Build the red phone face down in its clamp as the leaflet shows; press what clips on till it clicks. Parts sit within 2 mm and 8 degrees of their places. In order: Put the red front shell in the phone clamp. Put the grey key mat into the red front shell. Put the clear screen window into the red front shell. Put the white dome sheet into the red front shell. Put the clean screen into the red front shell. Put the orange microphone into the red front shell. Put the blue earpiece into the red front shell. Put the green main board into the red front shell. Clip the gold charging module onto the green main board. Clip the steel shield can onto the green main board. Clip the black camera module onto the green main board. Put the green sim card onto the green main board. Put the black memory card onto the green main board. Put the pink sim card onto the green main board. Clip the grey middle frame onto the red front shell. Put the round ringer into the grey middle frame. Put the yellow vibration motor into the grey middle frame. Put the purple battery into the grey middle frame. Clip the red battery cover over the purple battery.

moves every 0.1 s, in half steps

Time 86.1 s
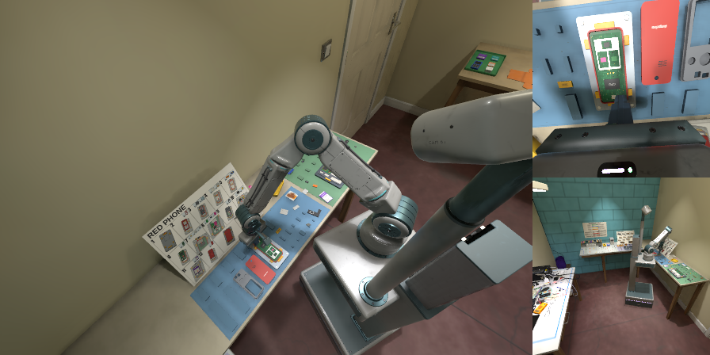C551 R470740353500600500434500425000e523618379

hold
R500504500
R500508500
R500512500
R500512500
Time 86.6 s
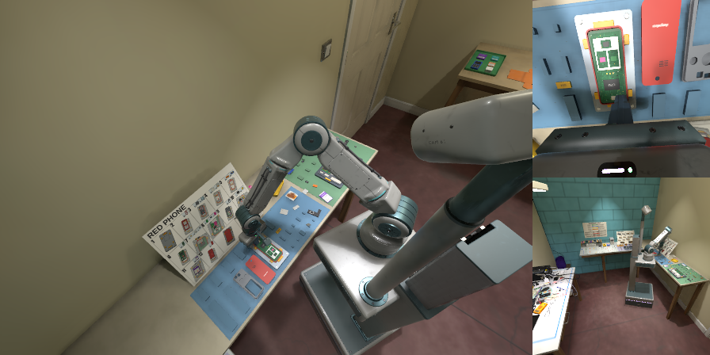C551 R469742353500600500434500425000e523619379

hold
hold
R502490501e508496506
R503472507500500500540e520484510
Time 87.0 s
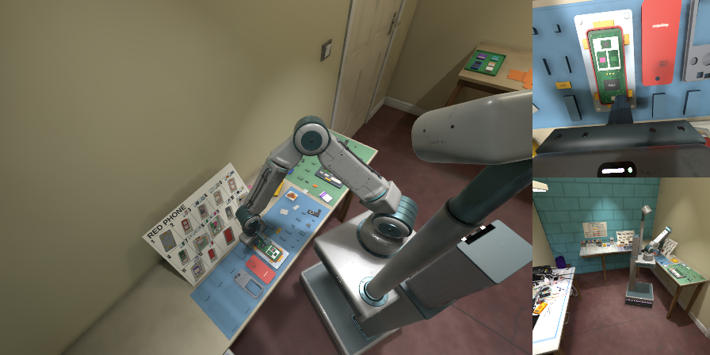C551 R470741353501600500434500425000e523619379

R511454530500500503540e538470520
R525450558500500500532e554464531
R537466588500498500500e560472543
R543488608
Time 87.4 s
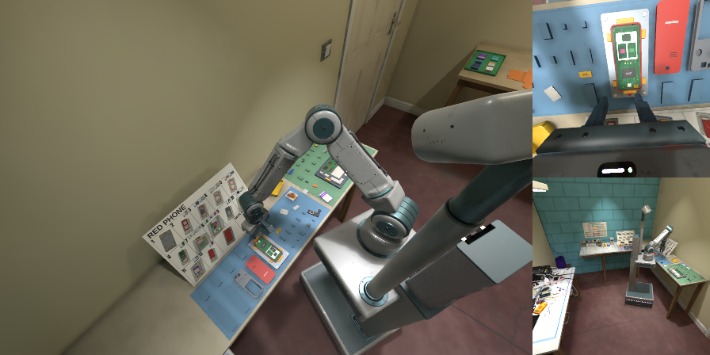C551 R474733363500600500434500425047e533612385

R546498617
R546500617
R546500617
R548500618500498500500
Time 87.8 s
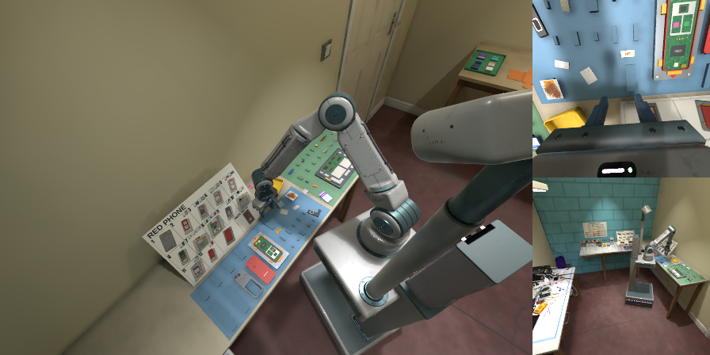C551 R484733388500600500435500424047e544611395

R548500618e559508555
R549500617
R546502617
R546502617
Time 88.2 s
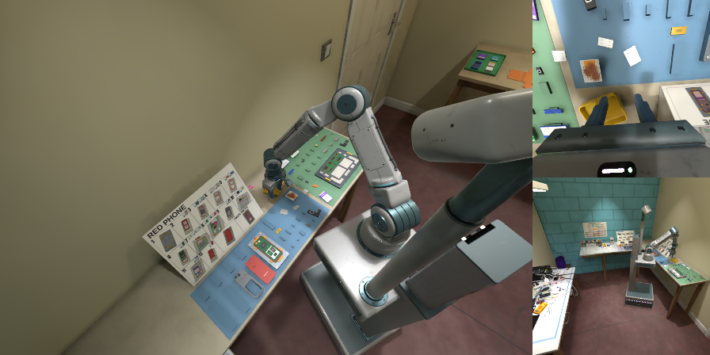C551 R494733412500600500435500424047e557613406

R546500617
R548500618500498500500
R546500617e551530542
R546500617e550532541
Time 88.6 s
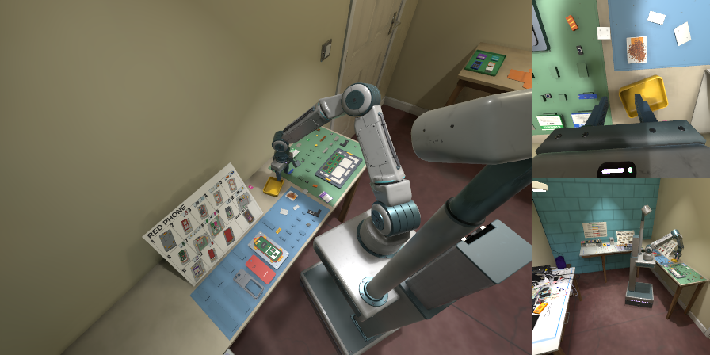C551 R503733437500600500436500423047e567618415

R546500617e544534539
R546500617e538536537
R546502617e534540535
R548502618502498501500
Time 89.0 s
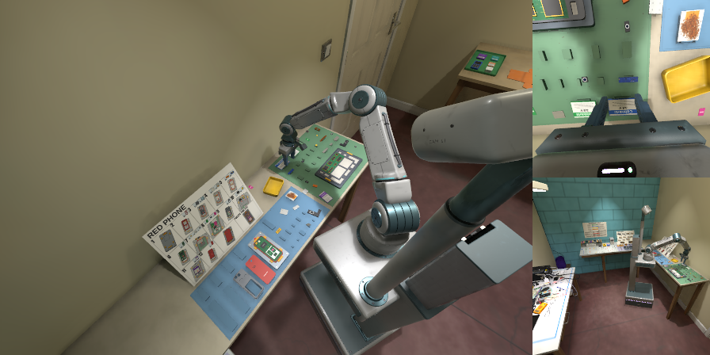C551 R513733461500600500436500423047e576626423

R546500617
R546500617
R546500614
R547504610
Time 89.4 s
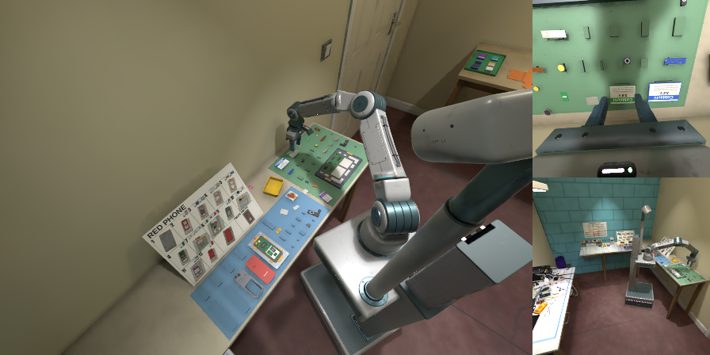C551 R523733485499600500437499423047e580637429

R538514591
R527526569501498498500
R514532539
R504534515
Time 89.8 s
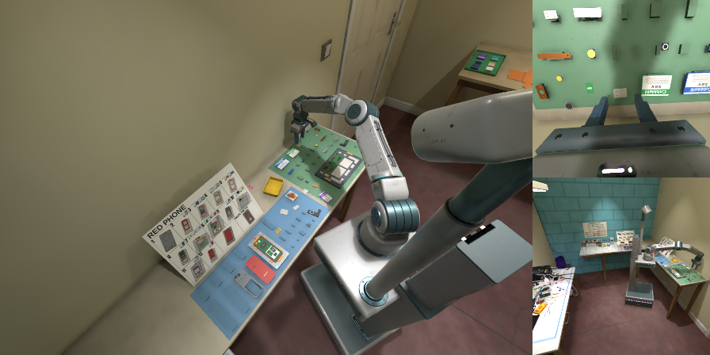C551 R529737500500600499437500422047e578648434

R500522503
hold
hold
hold
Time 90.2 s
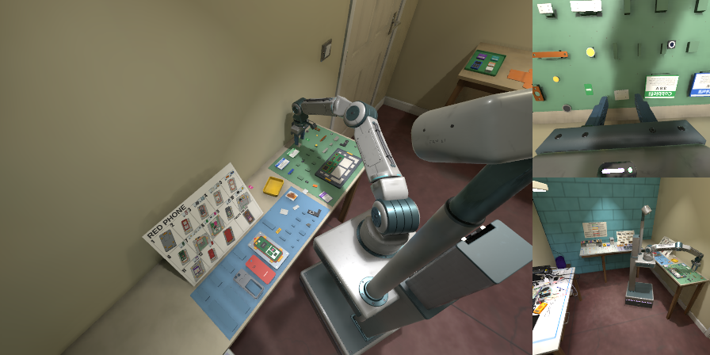C551 R529740501500600500437500422047e578650434

R497512500500500500489
R497524500e501520506
R497532500
R499528502
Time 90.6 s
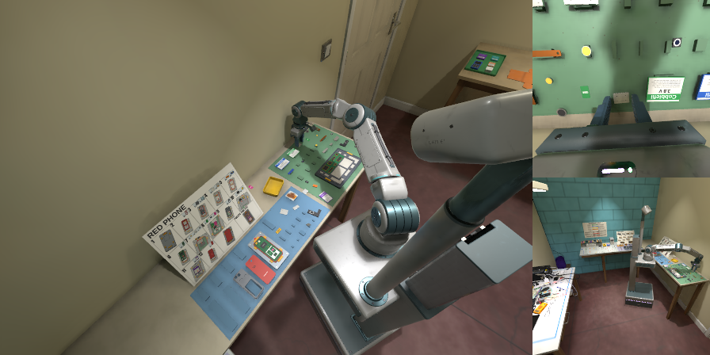C551 R529744501500600500437500422036e578653435

R499518502
R497512500
R500508500
R500508500
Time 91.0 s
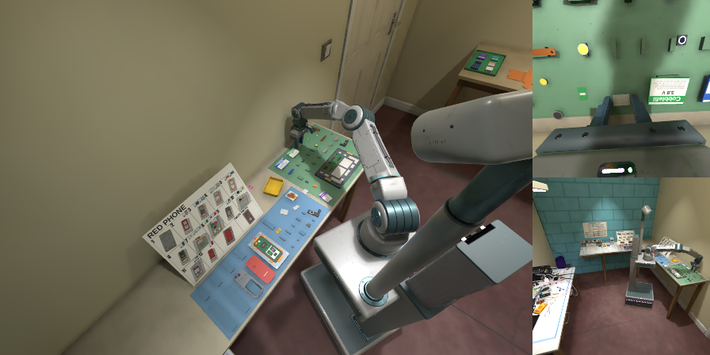C551 R529747501500600500437500422036e577655436

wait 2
R500502500
R500500500
hold
R500498500500500500492
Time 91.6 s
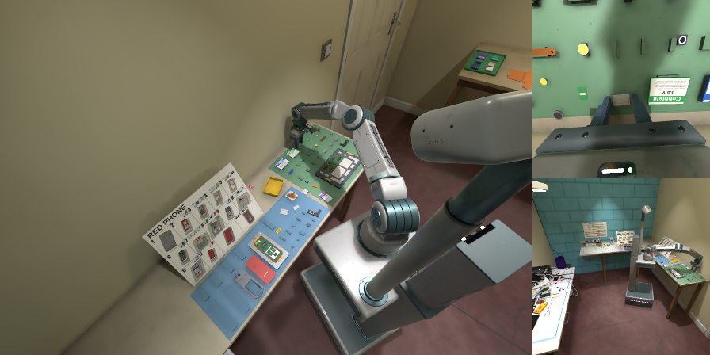C551 R529747501500600500437500422036e577655436

hold
hold
R501500498499500502497
hold
R500500500500500500500
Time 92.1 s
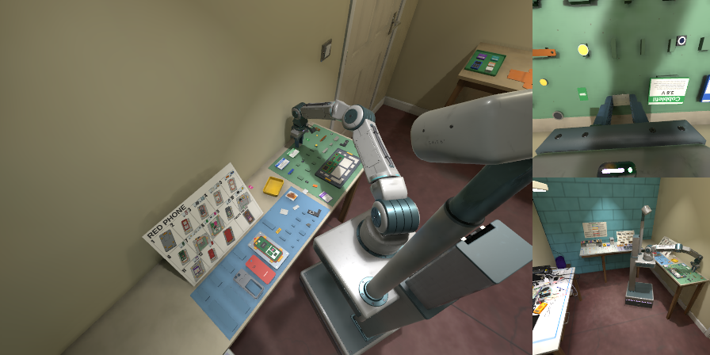C551 R529747501499600500437500422030e577655436

hold
hold
hold
R500482500
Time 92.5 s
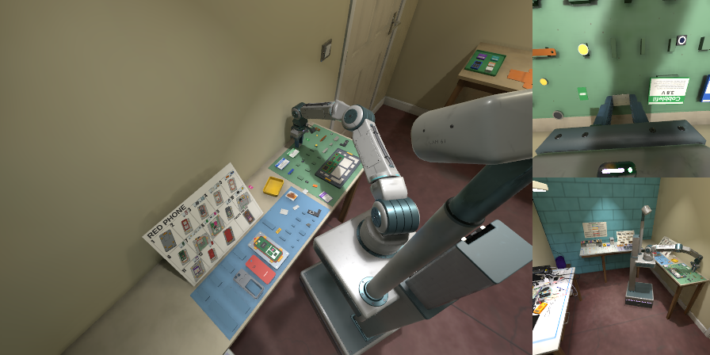C551 R529747501500600500437500422030e577655436

R500462497
R494436481
R486428458
R474446423
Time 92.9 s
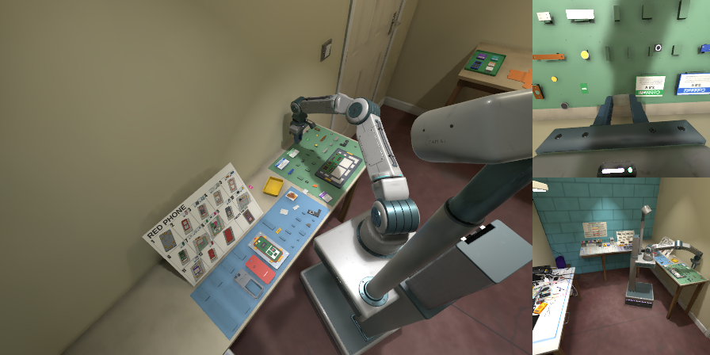C551 R527734495500600500437500422030e579645433

R465476394500502500500e511424468
R459494379e503432468
R458498376
R458498376
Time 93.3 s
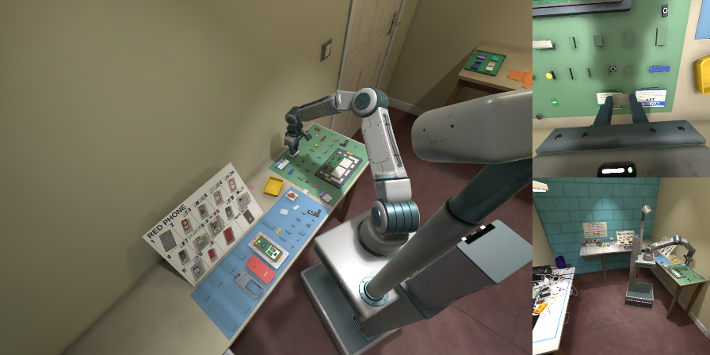C551 R519733474500600501437500423030e579630426

R458500376
R457500378498502499500
R458500376
R458498376e467464464
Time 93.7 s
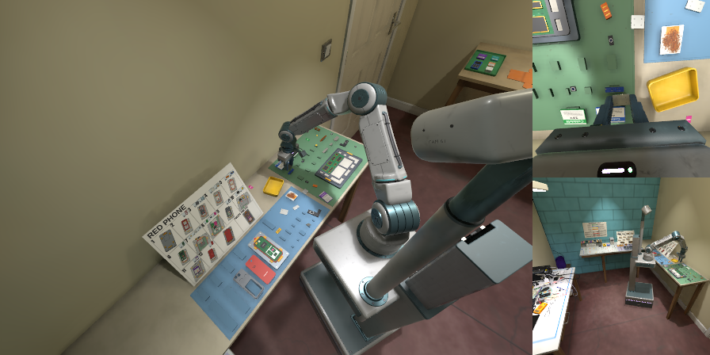C551 R510733445500600501436501423030e572619418

R460498378
R459500379
R457500378
R458500376499502502500
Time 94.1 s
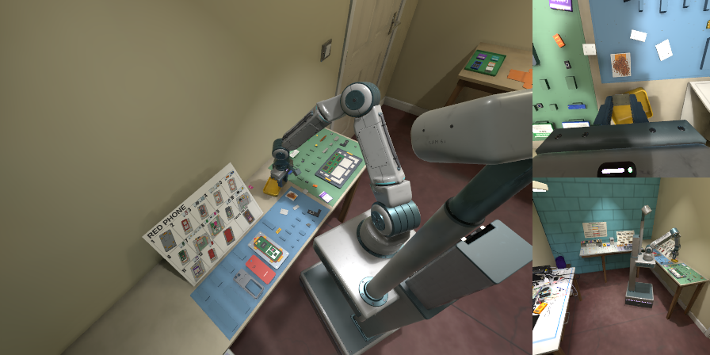C551 R501733420500600501436500423030e563613409

R460500378
R460500378e450486457
R459498379498500499500e447490457
R459498379e445492453
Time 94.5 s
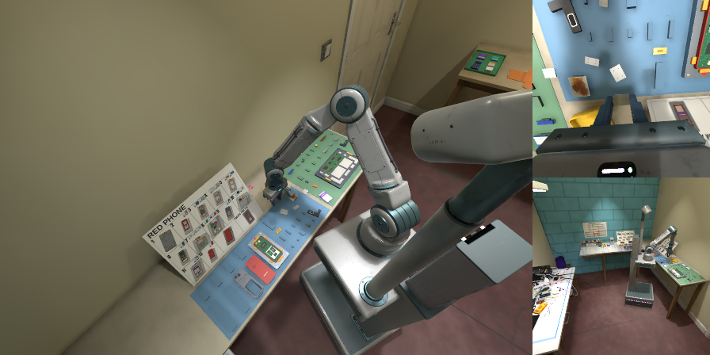C551 R493733397500600500435500424030e553609399

R460500378e443494449
R460500378500502500500e444498448
R459500379e444502448
R458500381
